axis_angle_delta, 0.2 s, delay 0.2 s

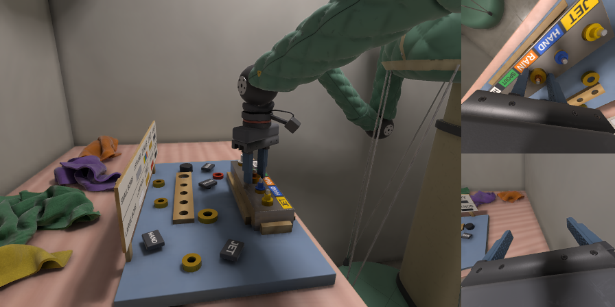R 595 -126 300, 93 -6 -37, 7 -94 34, 110. L 588 365 82, 0 0 -100, 64 77 0, 36. Camera 577 941 322, 11 -94 -31, -99 -12 1

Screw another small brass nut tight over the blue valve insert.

right position: 0.0 0.0 0.0
left position: 0.3 0.2 2.4; rotation: 0.07 0.11 0.99 2.0
